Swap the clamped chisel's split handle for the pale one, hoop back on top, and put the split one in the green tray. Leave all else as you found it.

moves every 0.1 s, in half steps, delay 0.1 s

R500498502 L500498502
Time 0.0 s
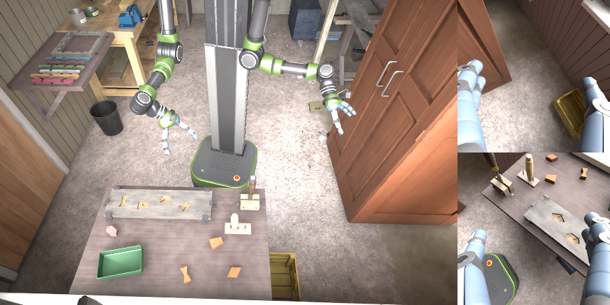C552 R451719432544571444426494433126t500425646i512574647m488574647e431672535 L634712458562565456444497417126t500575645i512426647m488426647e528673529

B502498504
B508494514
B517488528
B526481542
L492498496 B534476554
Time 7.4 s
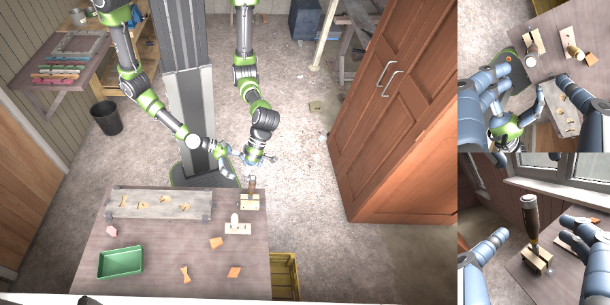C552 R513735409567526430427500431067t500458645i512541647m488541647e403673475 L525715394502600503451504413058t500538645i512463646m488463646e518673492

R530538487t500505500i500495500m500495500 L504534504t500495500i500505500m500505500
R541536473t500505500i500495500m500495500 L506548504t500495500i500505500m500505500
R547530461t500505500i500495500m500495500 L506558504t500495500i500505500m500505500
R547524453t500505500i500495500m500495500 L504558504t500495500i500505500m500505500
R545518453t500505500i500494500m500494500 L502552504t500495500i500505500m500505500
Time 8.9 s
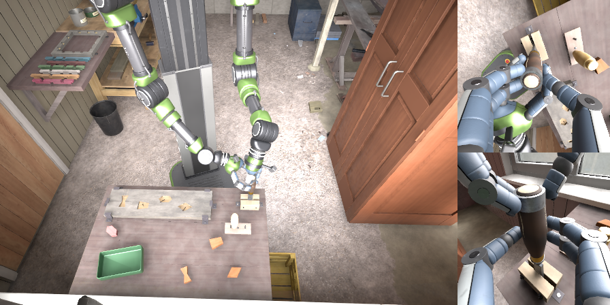C552 R527745397566526429427500432028t500478645i512522647m488523647e424673461 L527731395502600504451504413022t500519645i512481647m488479647e518673494

Ri500473489m500472489 L500464502i500519493m500520493
Rt500530485 L500448500498502500500t500475488i500521491m500522491
Rt500529486 L504444490496506502500t500473486i500524490m500524490
L513452478492510506500t500470483i500526488m500527488
R498492502 L523472463486518512500
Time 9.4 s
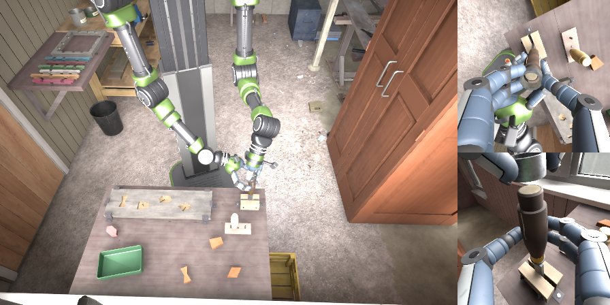C552 R527745397566526429427500432026t500479644i512522646m488523647e424673461 L527724394501600502450502413019t500517644i512481646m488480647e518673494

R498484502 L531490449479524517500t500471484
R500468502 L538504439475528519500
R500450502 L538514439473530521500
R500434502 L536524443473530521500
R498424502 L532534447471532521500
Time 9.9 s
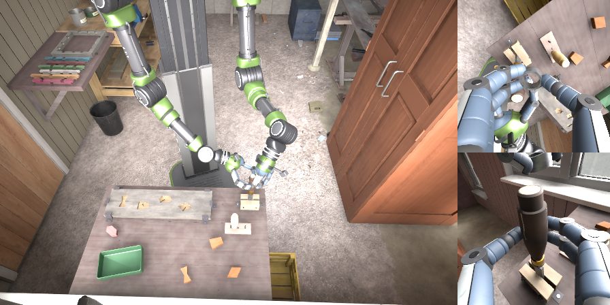C552 R527741397566527430427500432026t500479644i512522646m488523647e421673463 L534723383488599489437484424019t500517644i512481646m488480647e522672486

R498428502 L529546451473532521500
R498444502 L529556455473532521500
R496468502 L527558457473530521500
L525554461475526519500
R498496500 L519542471482520515500
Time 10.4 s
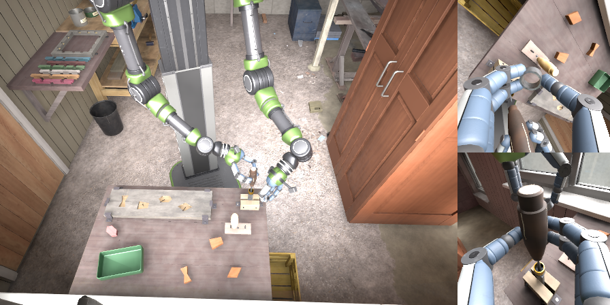C552 R527729397566526430427500432026t500479644i512522646m488523647e414674468 L539733373469592476426461445019t500517644i512481646m488480647e532666473

L513528480488514510500
L506514492
L502504498496504502500
hold
hold
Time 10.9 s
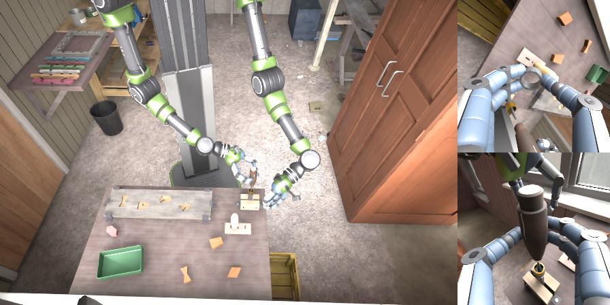C552 R527729397566526430427500432026t500479644i512522646m488523647e414674468 L542738369462588472425453454019t500517644i512481646m488480647e539660462

Lt500472486i500527488
hold
R494500498500502500500
R484498496504504500500
R466498487508506498500
R443498474514510496500
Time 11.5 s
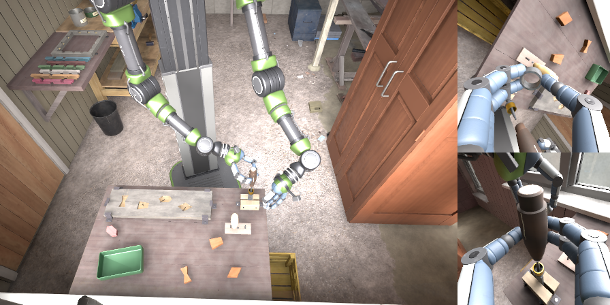C552 R526729397565526429426500432026t500479644i512522646m488523647e414674468 L542738369462588472425453454019t500517644i512481646m488480647e539659462

R417498460520516495500
R390500445526522495500
R372498434530526495500
R360498428532530495500
R356498426534532495500 L498498502
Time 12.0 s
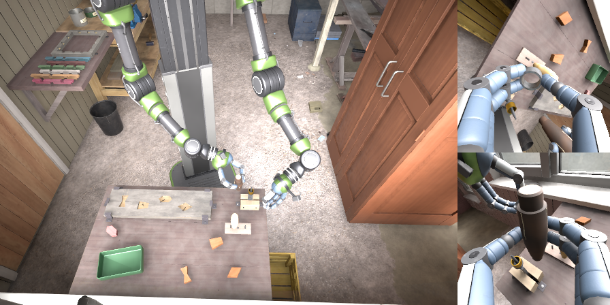C552 R509730388558535427420512441026t500479644i512522646m488523647e408674474 L541738369462588472425453454019t500517644i512481646m488480647e539659462

R354498426536534493500
R352498426536536493500
R352498424536538493500
R352498424536540495500t500528487m500471488
R352498422536540495500
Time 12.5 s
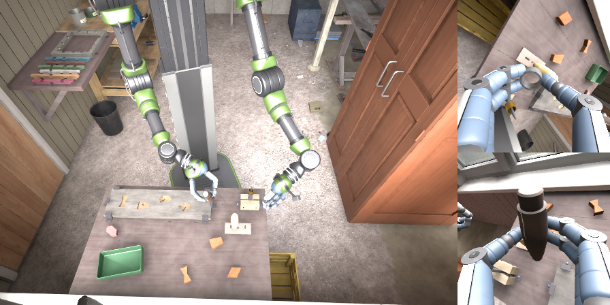C552 R480730373544551426410527466026t500479644i512522646m488523647e406673481 L541738369462588472425453454019t500517644i512481646m488480647e539659462

R352498422536540493500
R352498422536538493500 Li500527487m500528487
R352498422538538493500
R352498420538538493500
R352498420540538493500
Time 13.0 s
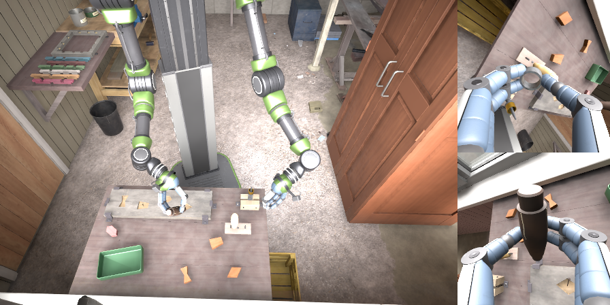C552 R450730357528568432407537498026t500479644i512522646m488523647e411673477 L541738369462588472425453454019t500517644i512481646m488480647e539659462

R352498420540536493500
R350496420544536493500
R350496418546536491500
R354496420550534491500
R362496424554532490500
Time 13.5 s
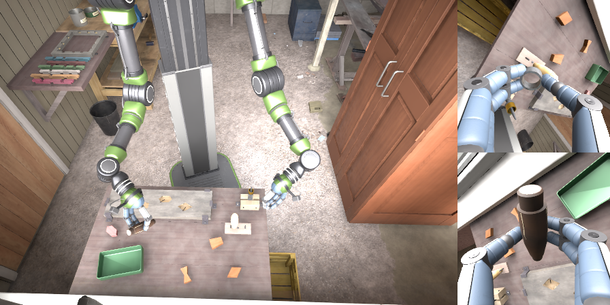C552 R420731341517585450413537532026t500479644i512522646m488523647e409673459 L541738369462588472425453454019t500517644i512481646m488480646e539659462

R374496430558530490500
R386496437560528488500
R402496445558524488500
R417496454554520488500
R435494466544514491500
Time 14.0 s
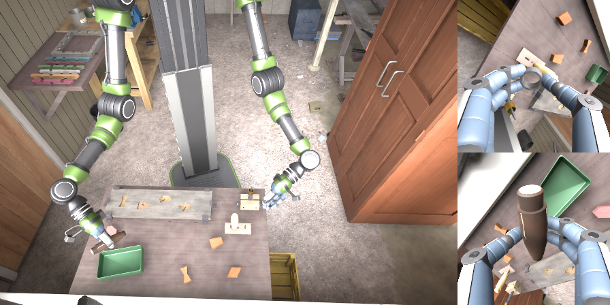C552 R394732328518597483425525562026t500479644i512522646m488523647e398663429 L541738369462588472425453454019t500517644i512481646m488480646e539660462

R455494479530510493500
R472494489518506497500
hold
hold
hold
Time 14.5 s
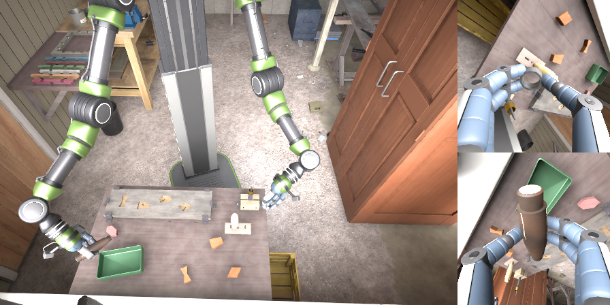C552 R385731323523597503431514571026t500479644i512522646m488523647e389649410 L541738369462588472425453454019t500517644i512481646m488480646e539660462

hold
hold
R508498504
R514500506 Lt500473487
R526502511500502500500
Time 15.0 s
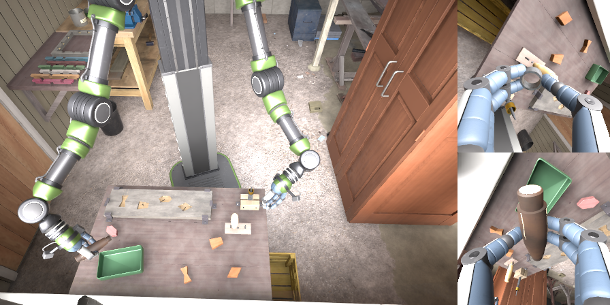C552 R385731323523597503431514571026t500479644i512522646m488523647e389649410 L541738369462588472425453454019t500517644i512481646m488480646e539660462

R534504515
R534504515
R528502513
hold
hold
